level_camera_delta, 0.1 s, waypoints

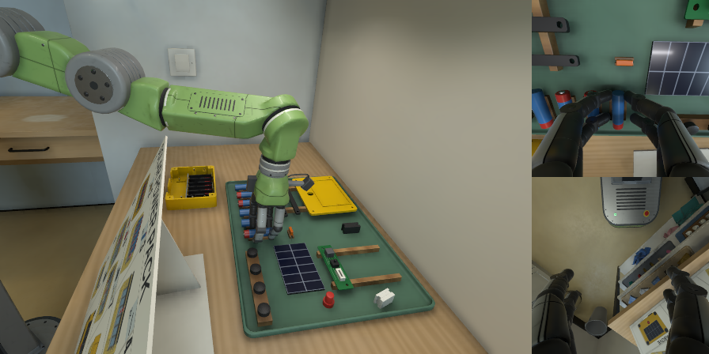R -446 275 114, 0 100 0, 54 0 84, 126, tips 18 -74 147, 18 74 147, -18 74 147, -18 -74 147. L 13 413 496, -10 100 -2, 18 0 -98, 13, tips 18 11 148, 18 -18 149, -18 -23 147, -18 23 147. Base. Camera 1237, 2 49 87, 100 -5 0

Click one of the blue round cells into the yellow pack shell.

R500500501 L498502501502500486487t500497499i500506498m500505500r500495500 B500500500
